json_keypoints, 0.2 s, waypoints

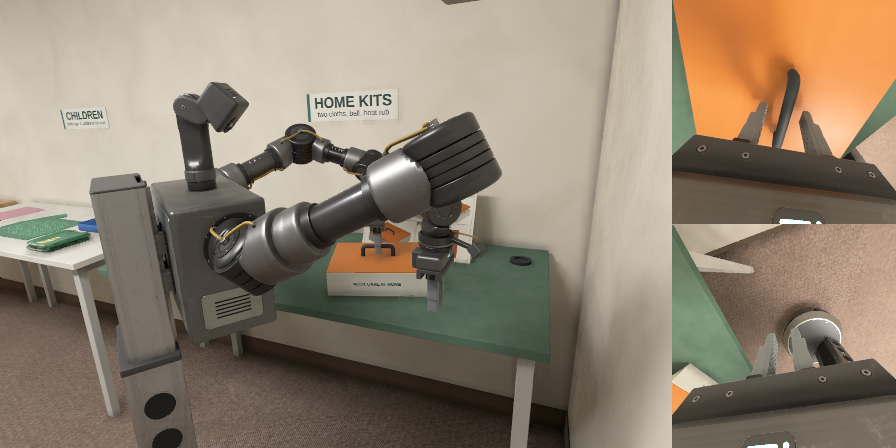R 417 -341 182, 0 0 -100, -83 -55 0, 20. L 611 161 113, 0 0 -100, -58 -81 0, 46. Base. Camera -112 -939 594, 44 85 -29, 88 -47 -5
{"right": {"points": [417.3, -341.1, 301.9, 433.9, -330.1, 181.8, 400.5, -352.3, 181.9]}, "left": {"points": [611.3, 161.0, 233.2, 591.8, 133.7, 113.4, 630.5, 187.5, 113.1]}, "base": [0.0, 0.0, 0.000]}

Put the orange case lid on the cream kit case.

{"right": {"points": [417.4, -340.8, 301.9, 434.0, -329.9, 181.8, 400.6, -352.1, 181.9]}, "left": {"points": [611.5, 160.9, 267.1, 592.0, 133.6, 147.2, 630.7, 187.4, 147.0]}}
